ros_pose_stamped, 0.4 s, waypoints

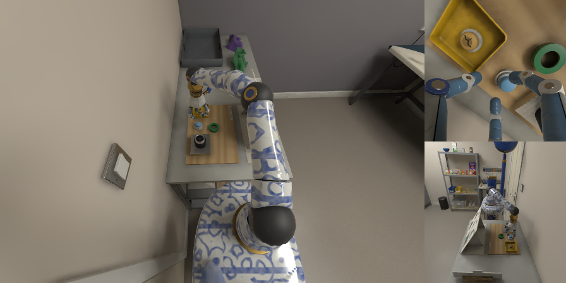R 625 232 87, 5 2 -100, -96 -28 -6, 45, tips 0 -31 146, 27 16 146, -26 16 146. Base. Head 0 57. Camera 10 151 754, 54 0 -84, 0 -100 0
pose: {position: {x: 0.6246, y: 0.2321, z: 0.0865}, orientation: {x: -0.801, y: 0.598, z: -0.014, w: 0.024}}
gripper: {position: 0.0453}
thumb: {thumb_x: 0.0000, thumb_y: -0.0307, thumb_z: 0.1462}
index: {index_x: 0.0265, index_y: 0.0156, index_z: 0.1463}
middle: {middle_x: -0.0262, middle_y: 0.0155, middle_z: 0.1461}
base: {forward: 0.0000, left: 0.0000, turn_left: 0.000}
head: {pan: 0.000, tilt: 0.999}

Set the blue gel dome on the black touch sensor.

pose: {position: {x: 0.5915, y: 0.2336, z: 0.0862}, orientation: {x: -0.802, y: 0.598, z: 0.001, w: 0.001}}
gripper: {position: 0.0454}
thumb: {thumb_x: 0.0000, thumb_y: -0.0308, thumb_z: 0.1462}
index: {index_x: 0.0266, index_y: 0.0158, index_z: 0.1462}
middle: {middle_x: -0.0263, middle_y: 0.0157, middle_z: 0.1460}
base: {forward: 0.0001, left: 0.0002, turn_left: 0.000}
head: {pan: 0.000, tilt: 0.998}
